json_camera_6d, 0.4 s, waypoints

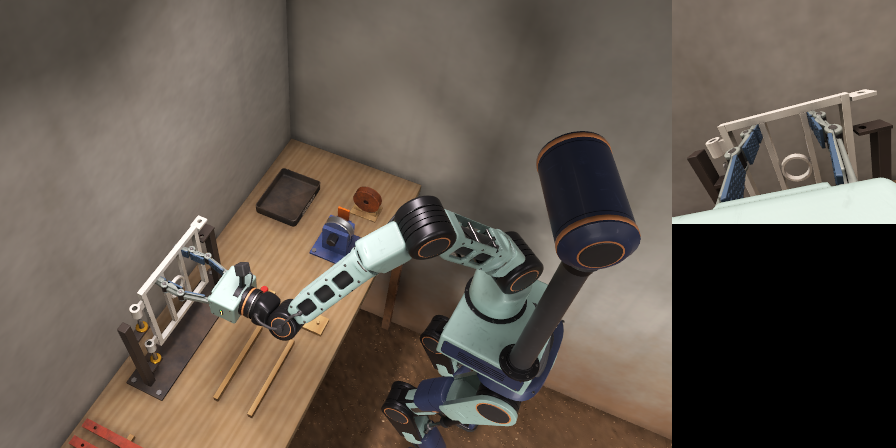R -351 89 1321, -90 -38 21, 43 -70 57, 73. Camera 1387, 3 -62 -79
{"arm": {"position": [-0.351, 0.089, 1.321], "rotation": [0.068, -0.608, -0.791, 0.427, -0.699, 0.574], "gripper": 0.073}}

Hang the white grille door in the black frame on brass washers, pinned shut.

{"arm": {"position": [-0.353, 0.102, 1.339], "rotation": [0.077, -0.605, -0.792, 0.420, -0.701, 0.577], "gripper": 0.060}}
